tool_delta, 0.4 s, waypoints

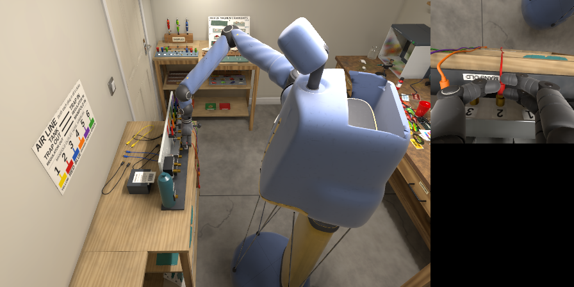R -173 1159 1227, -4 100 0, 2 0 -100, 1, tips 0 -15 160, 15 6 161, -15 12 161. Base. Camera 2076, 0 69 73, 100 0 0

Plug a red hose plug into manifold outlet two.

R495500500500500500499t500520486i500483488m500483490 B500500500
